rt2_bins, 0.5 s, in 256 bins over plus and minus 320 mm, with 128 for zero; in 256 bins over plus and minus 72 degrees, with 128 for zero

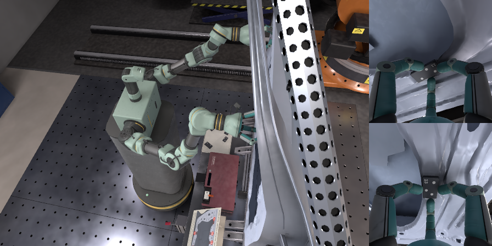R 698 -304 1671, 100 -3 -1, 0 -46 89, 30, tips 0 -25 133, 20 12 134, -17 10 132. L 699 173 1701, 100 6 0, -6 100 0, 30, tips 0 23 130, 22 -10 132, -21 -10 132. Base. Camera 594 -845 2492, -19 53 -83, 97 22 -9

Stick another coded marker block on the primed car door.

0 128 128 128 128 128 128 204 128 126 129 129 130 129 128 128 128 127 128 128 128 128 128 227 128 128 128 128 128 128 128 128 128 128 128 128
